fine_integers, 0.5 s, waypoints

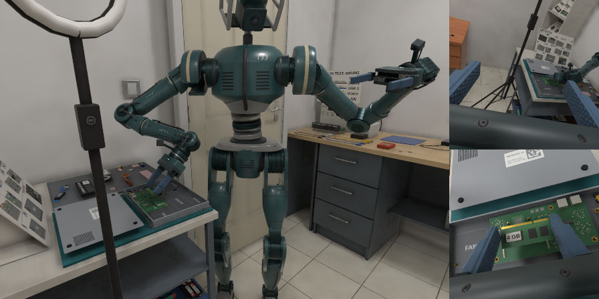R 338 -299 875, 54 -52 -66, -70 -72 0, 66. L 307 372 1216, 51 -85 -15, -84 -53 11, 110. Base. Camera 1094 90 1234, -95 -17 -27, -17 99 -2
33779,-29948,87507,24203,-9788,10932,6622,30704,37213,121623,17600,-8663,14218,11000,0,0,0

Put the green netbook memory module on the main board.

34123,-28697,86073,24397,-9497,11019,5714,30688,37198,121637,17593,-8662,14223,11000,4,25,-2
